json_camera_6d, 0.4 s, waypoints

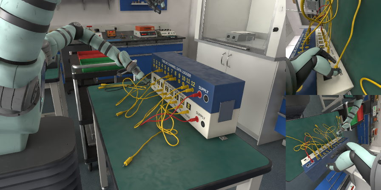R 54 -267 641, 56 82 12, -30 7 95, 9, tips 13 24 104, 13 54 105, 5 37 63. L 28 -60 1174, 61 58 53, -44 -30 84, 12, tips 13 -22 105, 13 -56 106, 5 -37 62. Base. Camera 458, -1 -92 -39
{"right": {"position": [0.054, -0.267, 0.641], "rotation": [-0.769, 0.572, -0.285, -0.304, 0.065, 0.950], "gripper": 0.009, "thumb": [0.013, 0.024, 0.104], "index": [0.013, 0.054, 0.105], "middle": [0.005, 0.037, 0.063]}, "left": {"position": [0.028, -0.060, 1.174], "rotation": [-0.654, 0.753, -0.073, -0.442, -0.303, 0.844], "gripper": 0.012, "thumb": [0.013, -0.022, 0.105], "index": [0.013, -0.056, 0.106], "middle": [0.005, -0.037, 0.062]}, "base": [0.000, 0.000, 0.000]}

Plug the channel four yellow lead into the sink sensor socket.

{"right": {"position": [0.053, -0.268, 0.641], "rotation": [-0.768, 0.573, -0.285, -0.304, 0.065, 0.951], "gripper": 0.009, "thumb": [0.013, 0.024, 0.104], "index": [0.012, 0.055, 0.105], "middle": [0.005, 0.037, 0.063]}, "left": {"position": [0.028, -0.060, 1.174], "rotation": [-0.654, 0.753, -0.072, -0.442, -0.303, 0.844], "gripper": 0.000, "thumb": [0.013, -0.030, 0.105], "index": [0.014, -0.048, 0.106], "middle": [0.005, -0.037, 0.062]}, "base": [0.000, 0.000, 0.000]}
